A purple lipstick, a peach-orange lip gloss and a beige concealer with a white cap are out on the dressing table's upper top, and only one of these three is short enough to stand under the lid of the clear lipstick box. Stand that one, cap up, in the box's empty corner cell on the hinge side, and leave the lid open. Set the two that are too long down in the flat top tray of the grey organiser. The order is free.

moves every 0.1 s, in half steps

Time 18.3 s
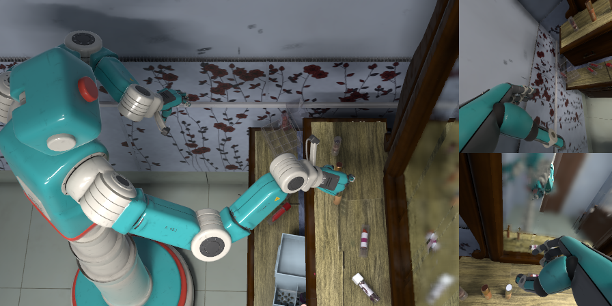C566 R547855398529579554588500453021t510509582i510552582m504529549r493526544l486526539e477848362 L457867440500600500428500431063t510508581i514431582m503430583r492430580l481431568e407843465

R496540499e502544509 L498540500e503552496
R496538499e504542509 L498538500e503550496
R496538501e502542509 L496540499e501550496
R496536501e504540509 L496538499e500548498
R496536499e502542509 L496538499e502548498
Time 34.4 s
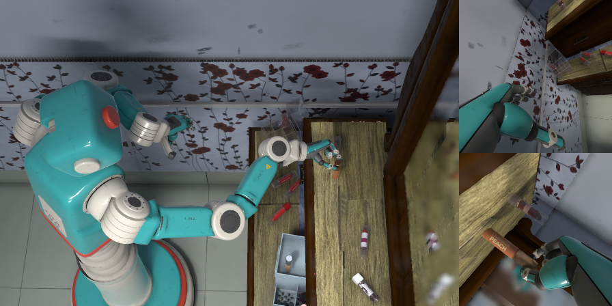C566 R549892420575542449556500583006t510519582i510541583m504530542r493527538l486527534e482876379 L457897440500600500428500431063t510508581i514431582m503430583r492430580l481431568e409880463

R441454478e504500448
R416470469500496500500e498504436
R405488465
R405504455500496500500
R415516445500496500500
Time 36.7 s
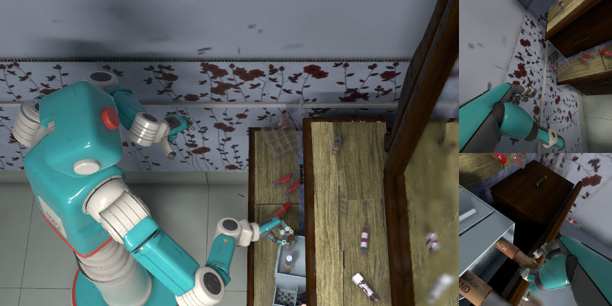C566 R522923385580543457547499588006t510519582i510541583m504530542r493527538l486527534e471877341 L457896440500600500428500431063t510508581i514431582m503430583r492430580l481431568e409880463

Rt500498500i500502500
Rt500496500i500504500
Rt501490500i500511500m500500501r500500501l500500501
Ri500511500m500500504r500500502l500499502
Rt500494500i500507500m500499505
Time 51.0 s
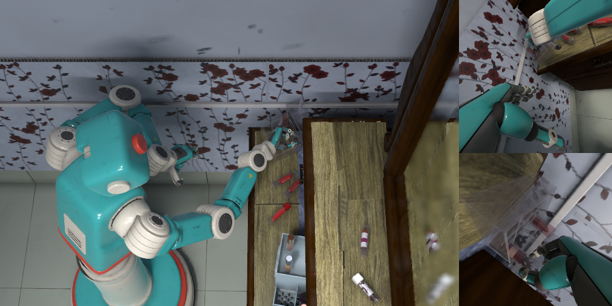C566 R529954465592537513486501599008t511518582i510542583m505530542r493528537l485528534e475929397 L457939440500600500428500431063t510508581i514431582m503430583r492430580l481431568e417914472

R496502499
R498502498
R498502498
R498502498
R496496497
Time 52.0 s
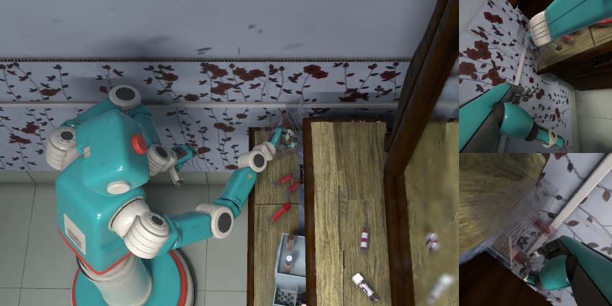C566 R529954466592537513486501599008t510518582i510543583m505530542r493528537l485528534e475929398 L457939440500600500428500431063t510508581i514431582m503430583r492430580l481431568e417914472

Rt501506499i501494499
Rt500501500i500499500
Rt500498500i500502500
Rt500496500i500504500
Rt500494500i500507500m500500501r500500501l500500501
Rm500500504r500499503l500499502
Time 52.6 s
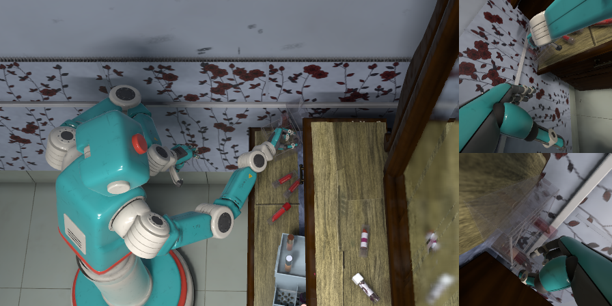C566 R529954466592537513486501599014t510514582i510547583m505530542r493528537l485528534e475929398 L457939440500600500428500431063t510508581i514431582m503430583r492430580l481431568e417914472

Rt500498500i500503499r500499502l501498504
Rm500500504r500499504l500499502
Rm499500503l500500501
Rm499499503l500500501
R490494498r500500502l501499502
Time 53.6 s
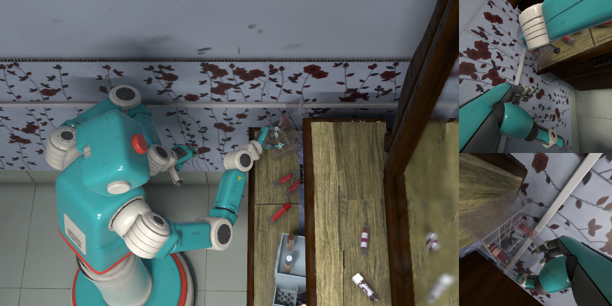C566 R519946463592537513486501599017t509512582i510550582m504529549r494527543l486526539e474933390 L457939440500600500428500431063t510508581i514431582m503430583r492430580l481431568e417914472

R468436477
R479448484
R486466489
hold
hold
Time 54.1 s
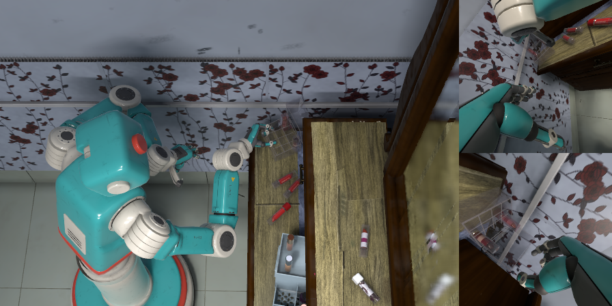C566 R514936459592537513486501599017t509512582i510550582m504529549r494527544l486526539e476932386 L457939440500600500428500431063t510508581i514431582m503430583r492430580l481431568e417914472

hold
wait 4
R500498500
hold
R498498500
hold
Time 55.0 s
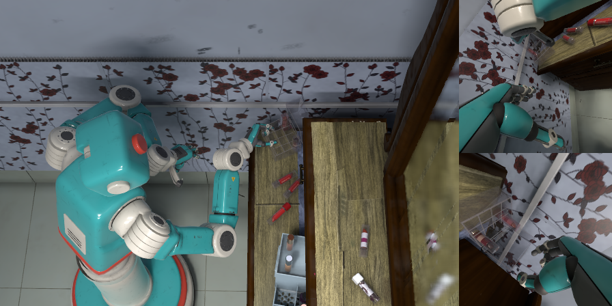C566 R514936459592537513486501599017t509512582i510550582m504529549r494527544l486526539e476932386 L457939440500600500428500431063t510508581i514431582m503430583r492430580l481431568e417914472

hold
hold
hold
hold
hold
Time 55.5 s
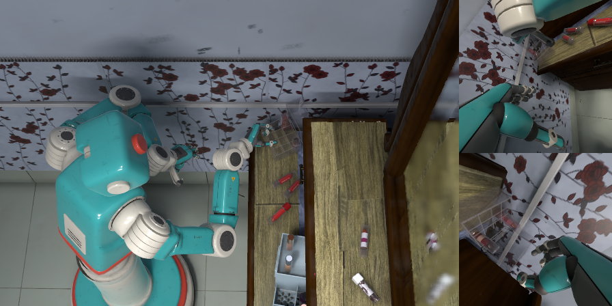C566 R514936459592537513486501599017t509512582i510550582m504529549r494527544l486526539e476932386 L457939440500600500428500431063t510508581i514431582m503430583r492430580l481431568e417914472

done
